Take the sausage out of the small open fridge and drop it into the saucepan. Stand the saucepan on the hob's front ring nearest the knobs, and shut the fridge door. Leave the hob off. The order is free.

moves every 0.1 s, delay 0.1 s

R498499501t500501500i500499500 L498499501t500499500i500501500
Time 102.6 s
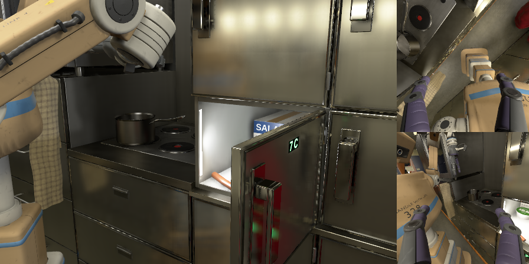C513 R463500422469512594594520529126t500426646i500574647e434510334 L426488514500600500515500401126t500575646i500426647e377428540

R501500504499501499500t500512500i500488500 L501506506502500498500t500488500i500512500
R506502509498503498500 L506516513505500496500i500512500e501503509
R512504516496504497500t500511499i500489499 L511526520508499494500t500489500i500511500e504505512
R517506520494506496500t500507499i500490499 L515534525511499493500t500493500i500511500
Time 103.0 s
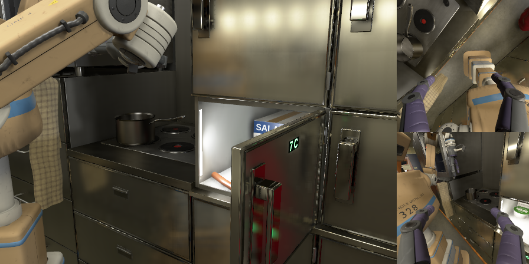C513 R465502424471514595595519526109t500437646i500563647e435510335 L428493517503600505516505401110t500564646i500437647e377428542

R521507522493507495500t500506500i500489500 L518538527512499493500t500494500i500511500
R522508523493508495500t500505500i500488500 L519539528513499494500t500495500i500511500
R522508523493508495500t500506500i500488500 L518538527513500496500t500494500i500511500
R523509524493508495500t500507500i500488500 L519539527513500497500t500493500i500511500
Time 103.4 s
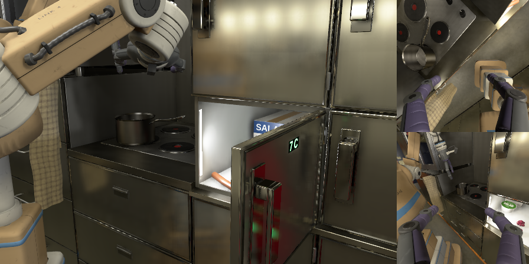C513 R475506433482525595598515515089t500444646i500550647e440507341 L436509529511597523518521404091t500556646i500449647e384432546

R523509524493508495500t500508500i500489500 L520539528512499498500t500492500i500511500
R523508524493508495500t500508500i500495500 L520540528511499498500t500492500i500511500
R522508524493508495500t500508500i500495500 L520540527509500499500t500492500i500512500e533519494
R521509524493508495500t500508500 L520539527508500499500t500492500i500512500e532522497
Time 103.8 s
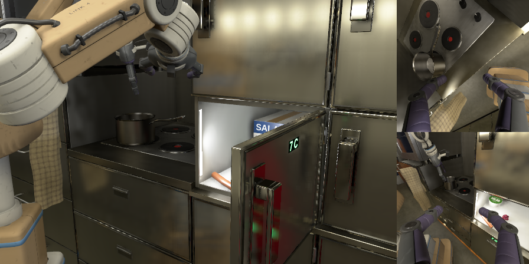C513 R487511445496537593600508501068t500455646i500539647e447504351 L447529542512591541519538409065t500545646i500464647e400440544

R522508524493508495500t500503500i500499500 L521538528506500498500t500492500i500505500e532528504
R522508524494508494500t500505499i500487498 L521539528504501498500t500489500i500505500
R522509524494509494500t500504500i500499500 L520538530501502498500t500488500
R521509524495509494500t500508499i500490498 L518536532498503497500t500497499i500509498e513535531
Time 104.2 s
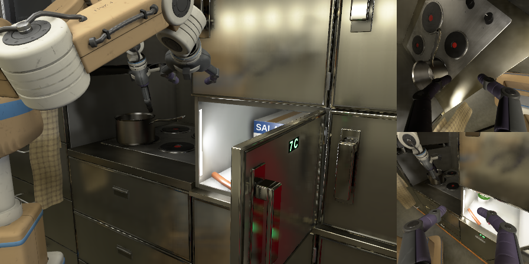C513 R498516455509546589599500489054t500461645i500531646e451501361 L456546554513588546519543412046t500533647i500471647e412452548

R521509524495509494500t500501501i500506501 L511530537494504496500t500489497i500520494e498536548
R521509525495509493500 L501522545491504498500t500497500i500499500e481534559
R518508523495509494500 L487513548492503500500e470529557
R515507519495508495500i500503500 L473505545496501502500t500502501e468519543
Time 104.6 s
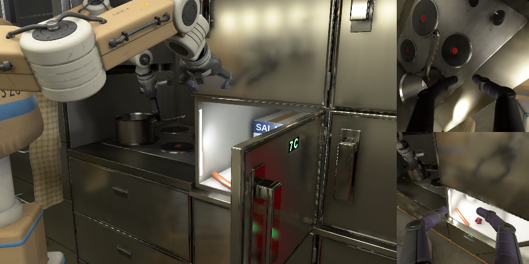C513 R507520464522550584597491479056t500463646i500535647e453500368 L459556569517592536516534407030t500527645i500480645e409463564

R512505513496506496500 L464501540501499504500i500495501
R508504508498504497500 L462499535506498506500
R504501504 L462498532509498508500
R502501500500502500500 L463498530510497510500
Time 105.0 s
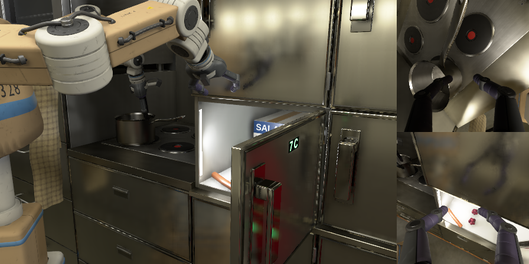C513 R512523470531553579595485472058t500462646i500537646e454499375 L444558587511591539515537408040t500528646i500472647e395468579

R500499500500501500500 L468498525509496510500e501498499
L477498517506497507500e504496496
L487498509504498504500e505498496
L493498503e505501497
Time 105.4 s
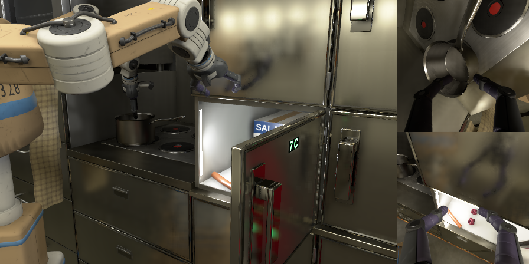C513 R513523470532553579595485471058t500462646i500537646e454499376 L432557597498587549513549414040t500529646i500472647e393467580

L497498500501500501500e505502498
hold
hold
hold
hold
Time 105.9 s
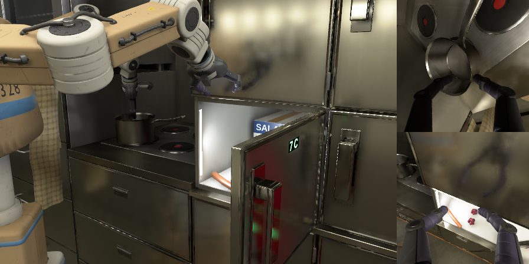C513 R513523470532553579595485471058t500462646i500537646e454499376 L431557597497587550513549414040t500529646i500472647e393468580

hold
R497498497 L498496497
R497497497
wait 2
R498499499
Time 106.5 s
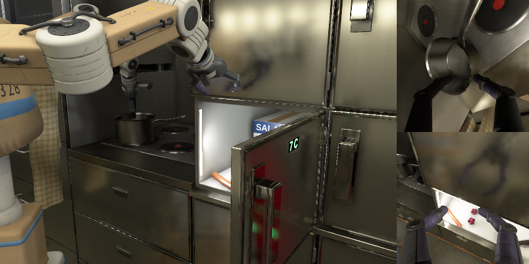C513 R512522470532553579595485471058t500462646i500537646e454499376 L431557597497587549513549414040t500529646i500472647e393467580

hold
L498507499503500501500
L497518498506500502500
L497527498508501503500
L496532499509501503500t500498500i500503500
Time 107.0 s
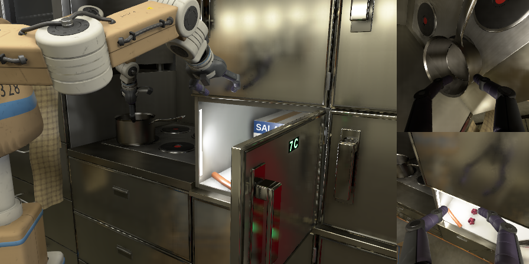C513 R512522470532553579595485471058t500462646i500537646e454499376 L430563597495584554511555417040t500529646i500472647e397469579

L496530499507501503500t500497500i500505499
L497525499t500499500i500501500
L498519499501501500500t500496499i500506498
L498517500t500499500i500499500
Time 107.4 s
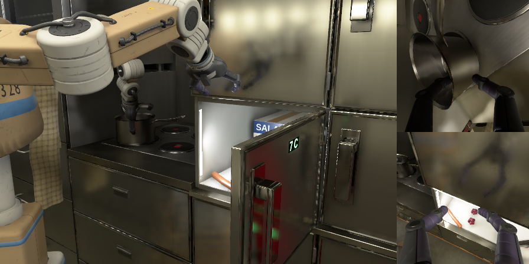C513 R512522470532553579595485471058t500462646i500537646e454499376 L429576597493579561508562422034t500526646i500476646e408480574

L499511499i500499500
Li500498501
hold
Lt500498500i500501500
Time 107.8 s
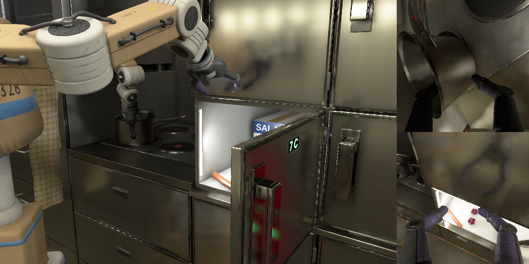C513 R512523470532553579595485471058t500462646i500537646e454499376 L429579597493579561508562422033t500525646i500475646e409482574

Lt500496500i500504500
Lt500496500i500505500
Lt500496500
Lt500496500i500504500
Lt500496500i500504500
Lt500496500i500504500
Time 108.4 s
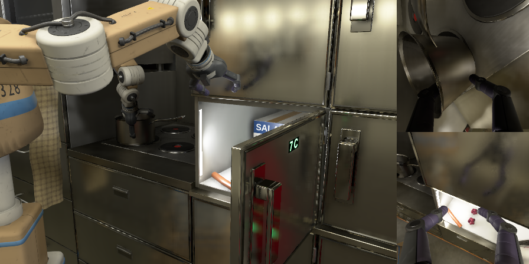C513 R512523470532553579595485471058t500462646i500537646e454499376 L429579597493579561508562422022t500519646i500480646e409482574

Lt500496500i500504500
Lt500496500i500505500
Lt500496500
Lt500496500i500505500
Lt500496500i500499500
Lt500496500
Lt500496500
Lt500494498i500512496
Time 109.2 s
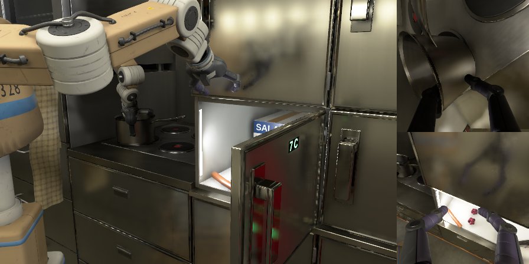C513 R512523470532553579595485471058t500462646i500537646e454499376 L429579597493579561508561422009t500510646i500484647e409482574

Lt500485492i500528487
Lt500476485i500539476
L499493499t500475484
L500485498i500535477
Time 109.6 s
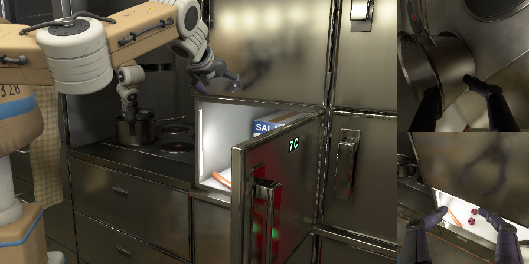C513 R512523470532553579595485471058t500462646i500537646e454499376 L429579598493579561508561421000t500507645i500491645e409482574

L503481497i500534478
L507480496
L511483495
L511487496
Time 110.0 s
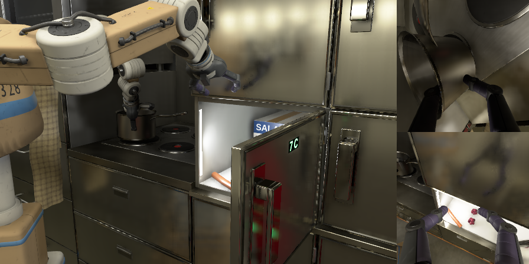C513 R512522470532553579595485471058t500462646i500537646e454499375 L432573597493580560508560421000t500507645i500491645e408478574

L508492497
L503495498
L499496498
hold
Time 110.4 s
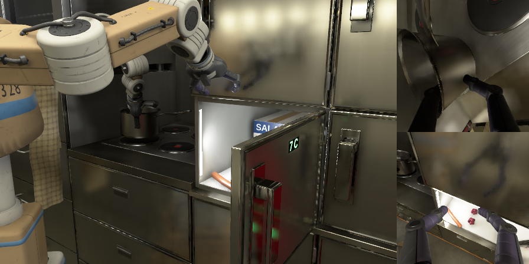C513 R512523470532553579595485471058t500462646i500537646e454499375 L435571596493580560508561421000t500507645i500491645e409477572

L499496498503500499500
hold
L503497498
L515497496502502498500
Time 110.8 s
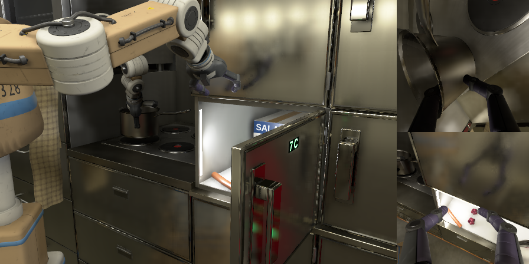C513 R512523470532553579595485471058t500462646i500537646e454499375 L435571596493579561508561421000t500507645i500491645e410477572

L528498493501506497500
L539499489501511498500
L545500484502515499500
L541500480502517499500e514509485
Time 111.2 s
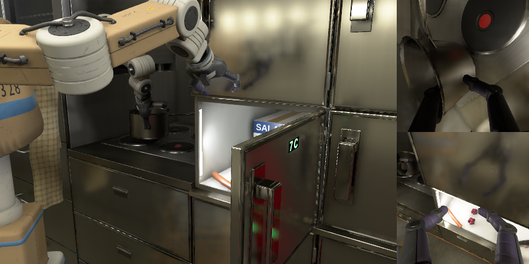C513 R512523470532553579595485471058t500462646i500537646e454499375 L449572593502579561500561421000t500507644i500491645e414478568

L535500476501519499500e509510491
L525500474501519500500
L517500471502519499500
L508500467502519499500
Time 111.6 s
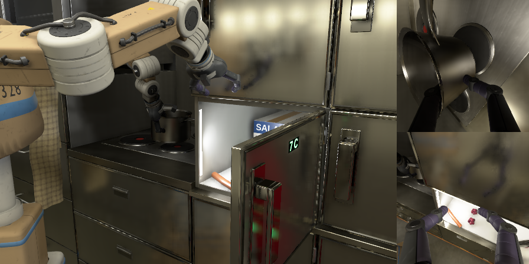C513 R512523470532553579595485471058t500462646i500537646e454499375 L463574583518579558479561423000t500507644i500491645e418481563

L501500465501519499500
L495499462501519500500
L489499459501518500500
L484499457501518499500
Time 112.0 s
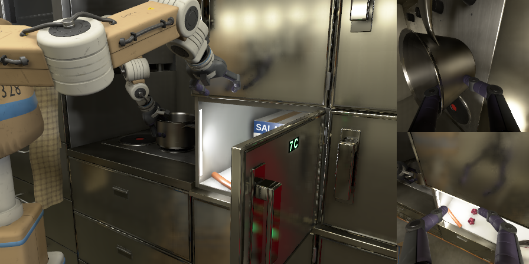C513 R512523470532553579595485471058t500462646i500537646e454499376 L463575565535579550456561434000t500507644i500491645e420480560

L480499455501518499500
L478498453501518499500
L477497452501518500500e515495468
L477497451501518500500e516495462
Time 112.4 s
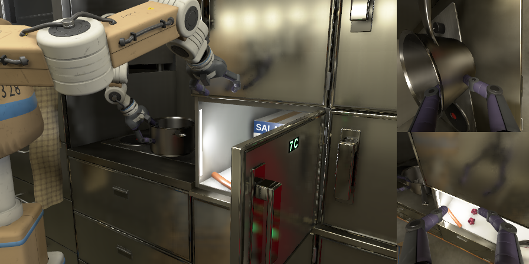C513 R512522470532553579595485471058t500462646i500537646e454499376 L455576545547580538439560449000t500507644i500491645e425478550

L478497451501517499500e516497453
L480497450501517499500e513492439
L482495449501518499500e508490437
L484495449501518499500e503495444
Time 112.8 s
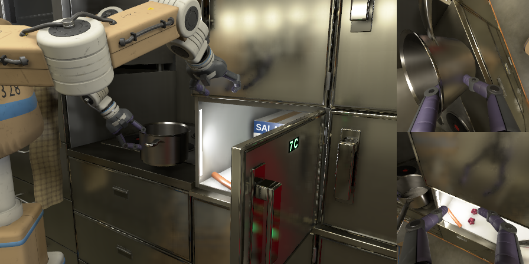C513 R512523470532553579595485471058t500462646i500537646e454499376 L448575526554580527428560465000t500507644i500491645e429477533

L487495449500518499500e499499454
L492494449500518499500e497498466
L497494449500518499500e497497478
L502493450500519499500e498497491
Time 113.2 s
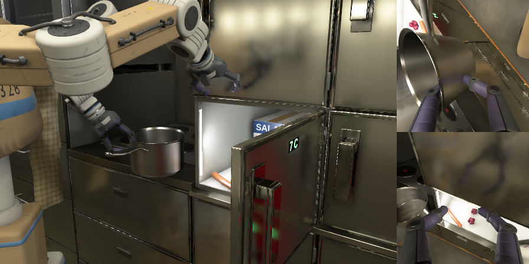C513 R512522469532553579595485471058t500462646i500537646e454499376 L444574503558580511421559486000t500507644i500491645e429475512

L506492452500519499500e500498502
L511492454500518499500e502499510
L513492457499516499500e503502514
L512493467498513498500
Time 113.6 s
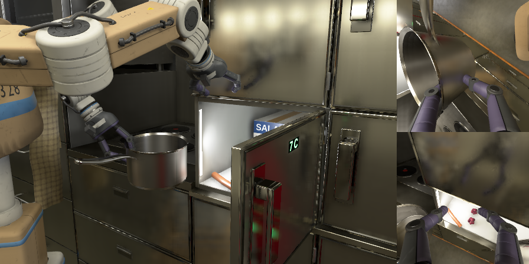C513 R512523469532553579595485471058t500462646i500537646e454499376 L448572482558581496419558508000t500507644i500491645e429475510

L509494479499509498500
L504495491
hold
hold
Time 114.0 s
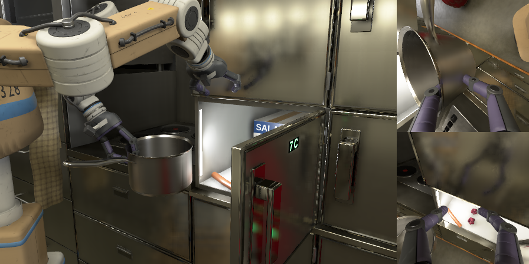C513 R512523469532553579595485471058t500462646i500537646e454499376 L451571474558581490421558516000t500507644i500491645e429475512

L499497501498500498500
L499497501497500498500
hold
hold
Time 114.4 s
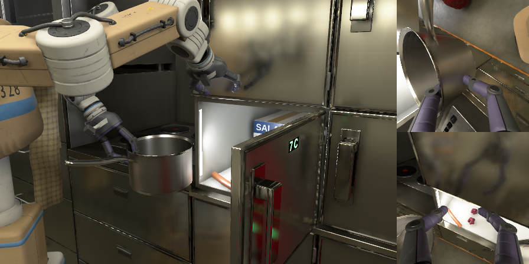C513 R512523469532553579595485471058t500462646i500537646e454499376 L452571474558581489421559515000t500507644i500491645e429476513

L498497501499500498500
hold
R498500500 L498499500
R498504500e500507504 L498503500e502509506
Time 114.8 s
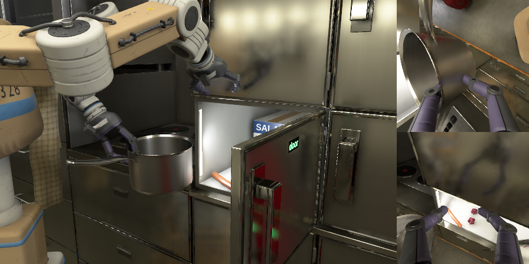C513 R512523469532553579595485471058t500462646i500537646e454499376 L451571474558580489421560515000t500507644i500491645e429476513

R498510501e501516506 L498508501e503516508
R498515501e501523508 L498514501e503521508
R498519501e501526507 L499517501e502524506
R498523500e501529506 L498522500e503528505
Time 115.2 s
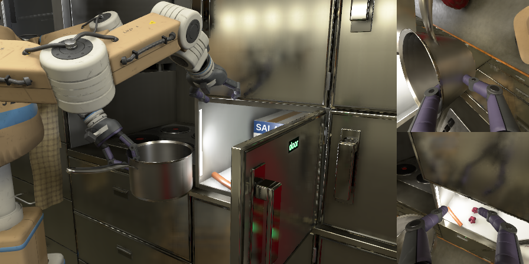C513 R512528469532553579595486471058t500462646i500537646e454506377 L451577474558580488421559515000t500507644i500491645e430482515

R498527500e500531506 L498526500e503532504
R498524501e501528505 L498523500e503528504
R498521501e501525505 L499519501e502524504
R498521501e501524505 L498519501e502524505
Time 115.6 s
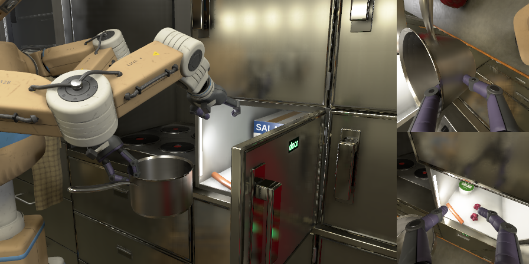C513 R512539469532553579595486471058t500462646i500537646e454519378 L451588474558580488421559515000t500507644i500491645e431494515

R498519501e501522504 L498518500e502523505
R498517500e501520504 L498515500e502521504
R498515500e501518504 L498513500e501518504
R498517501e501520504 L498516500e502520504
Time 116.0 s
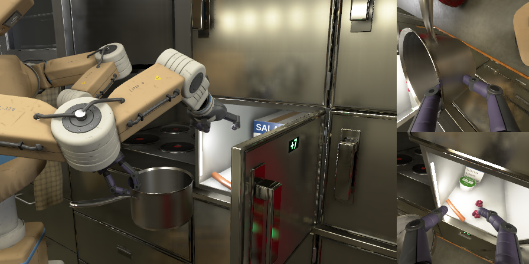C513 R512548469532553579595486471058t500462646i500537646e454529379 L451596474558581488421559515000t500507644i500491645e432505515

R498517501e501520504 L498516500e502520504
R498514501e501517503 L499513501e501517504
R498514500e502517503 L499513500e501517504
R498518500e502521504 L498517500e502522504
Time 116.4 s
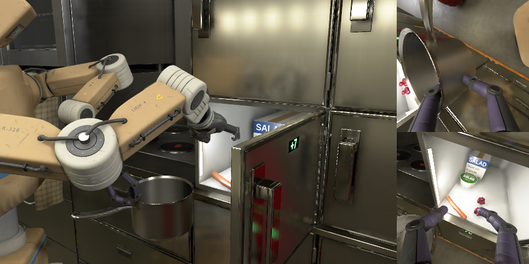C513 R512557469532553579595485471058t500462646i500537646e455540379 L451605474558580488421559515000t500507644i500491645e433515516

R498518501e502521504 L498517500e502521504
R498517501e502520503 L498516501e502520503
R498518500e502522503 L498517501e502522503
R499518500e502522504 L499517500e502522504
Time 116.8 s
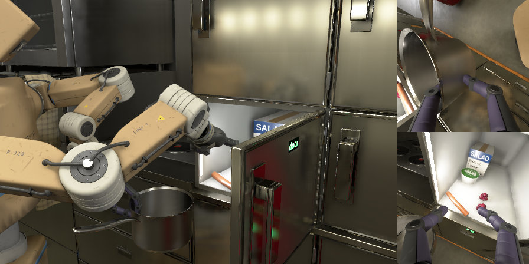C513 R512564469532553579595485471058t500462646i500537646e455547380 L451613474558581488421559515000t500507644i500491645e433522515

R498520500e502522504 L499517500e503523504
R498515500e502518503 L498513500e502519503
R498514501e502518503 L498513500e502518503
R498516501e502520504 L498515500e502520503
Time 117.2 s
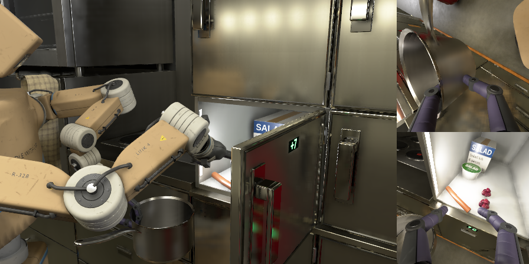C513 R512573469532553579595485471058t500462646i500537646e456559381 L451621474558580488421559515000t500507644i500491645e435533515

R498516500e502520504 L499515500e502520503
R498512500e502517504 L499511500e502517503
R498505501e503512505 L499505501e501512504
L498500501e501509504
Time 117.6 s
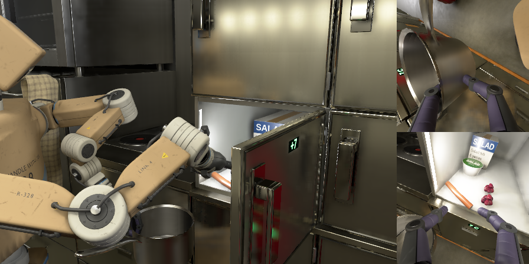C513 R512579469532553579595486471058t500462646i500537646e456565381 L451627474558580488421559515000t500507644i500491645e435539515

Re501500503 Le500503503
hold
L498499500
hold
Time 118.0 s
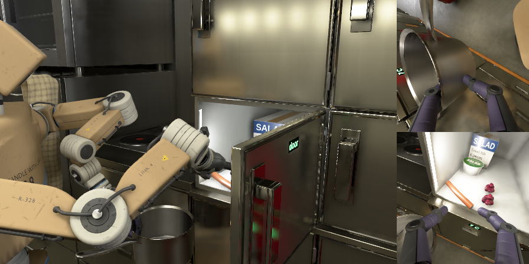C513 R512579469532553579595485471058t500462646i500537646e457567382 L451627474558580489421560515000t500507644i500491645e435541515

R499500503t500505500i500495500
R502504512500498499500
R505508523500496499500t500501499i500498500
R507510531500496499500t500505499i500493499
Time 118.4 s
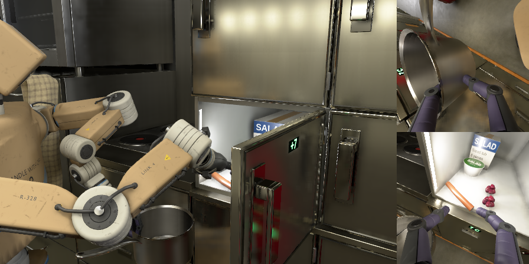C513 R513580473530552579595485473051t500466646i500534647e457567384 L451627474558580489421560515000t500507644i500491645e435541515

R507510533500496499500t500501500i500499500
R507511534500495499500t500505499i500494499
R507511532500495499500t500499500i500501500
R505508525500496499500t500499500
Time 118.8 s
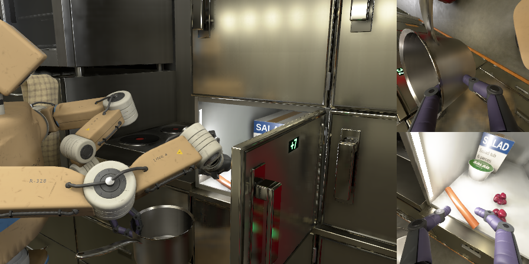C513 R517585487524552582597485481044t500469646i500530646e457560397 L451627474558580489421560515000t500507644i500491645e435541515

R502505516e488471536
R501501508500500499500e492488519
Re496497509
R497499500500499500500
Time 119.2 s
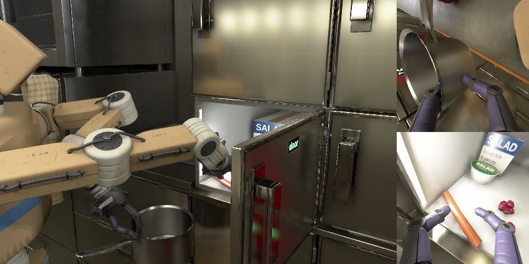C513 R519588494523552582597483484047t500468646i500531646e453549412 L451627474558580489421560515000t500507644i500491645e435541515

hold
R496499499500500499500
hold
hold
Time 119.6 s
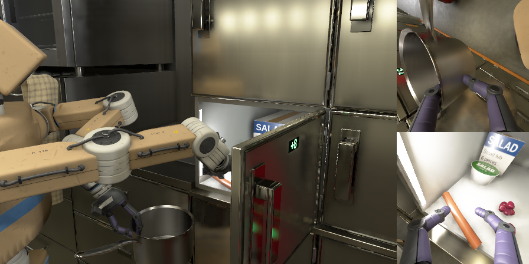C513 R519588494522552582597483484047t500468646i500531646e452548413 L451627474558580488421560515000t500507644i500491645e435541515

hold
hold
R496504499
R496510500e502510496
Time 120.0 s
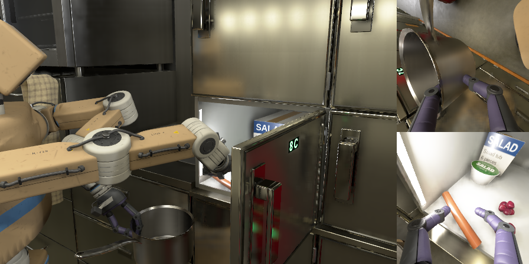C513 R519588494522552583597483484047t500468646i500531646e452548413 L451627474558580489421560515000t500507644i500491645e435541515

R496513500
R495512500501501500500
R495511500
R496510499
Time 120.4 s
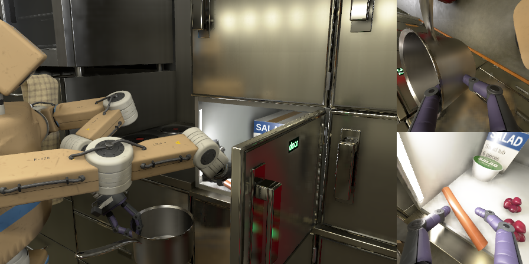C513 R519594494523551583597483483047t500467646i500531646e453554410 L451627474558580488421560515000t500507644i500491645e435541515

R496505500
R496502499
hold
Rt500504501i500496501
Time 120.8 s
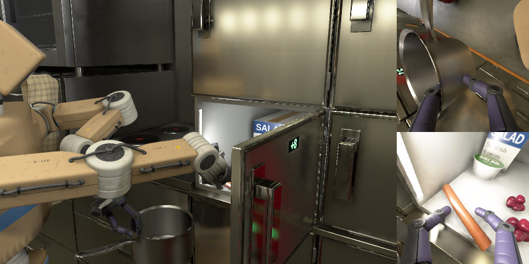C513 R519595495523551583597484483046t500469645i500531646e453555411 L451627474558580489421560515000t500507644i500491645e435541515

R497502499499500500500
Ri500496500
Rt500505500i500495500
Rt500505500i500495500
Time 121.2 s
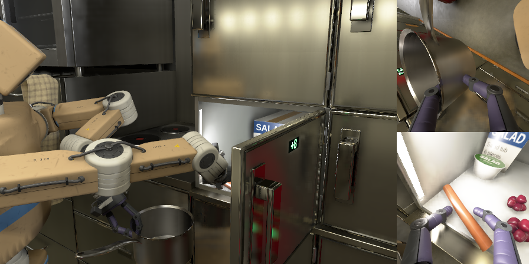C513 R519595495522551583597484484039t500472646i500528647e453554412 L451627474558580489421560515000t500507644i500491645e435541516

Rt500505500i500495500
Rt500505500i500495500
Rt500505500i500495500
Rt500505500i500495500
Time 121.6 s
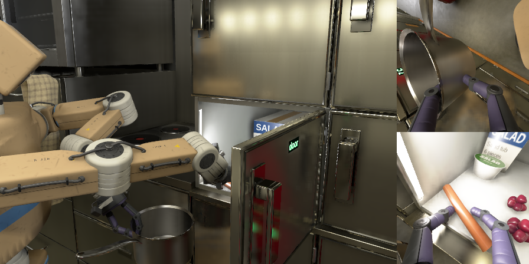C513 R519595495522551583597484484029t500476646i500522647e453554412 L451627474558580489421560515000t500507644i500491645e435541516

Rt500502499i500498499
Rt500504498i500493497
Rt500508497i500489496
Rt500509497i500488496
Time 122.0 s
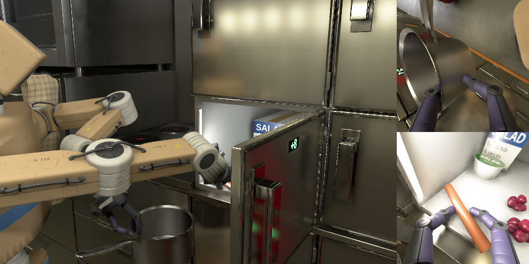C513 R519596495522551583597484484025t500478646i500520646e453554412 L451627474558580488421560515000t500507644i500491645e435541516

hold
hold
R497501498
Rt500508498
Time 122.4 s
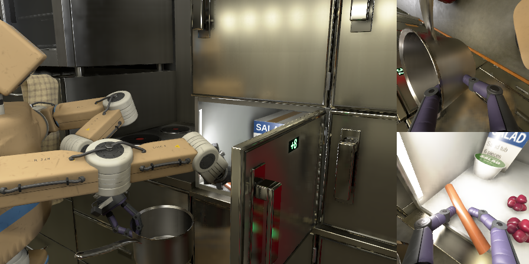C513 R519596495522551583597484484022t500479645i500518645e453554412 L451627474558580488421560515000t500507644i500491645e435541515

hold
hold
R498502498
hold
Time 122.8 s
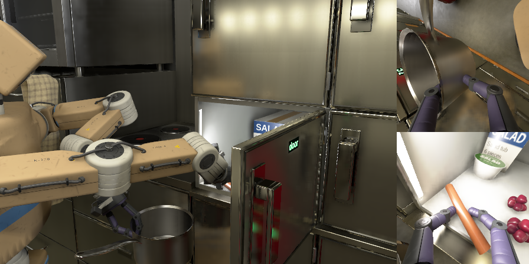C513 R519596495522551583597484484022t500480645i500518645e453554412 L451627474558580489421560515000t500507644i500491645e435541515

hold
hold
R498503498
hold
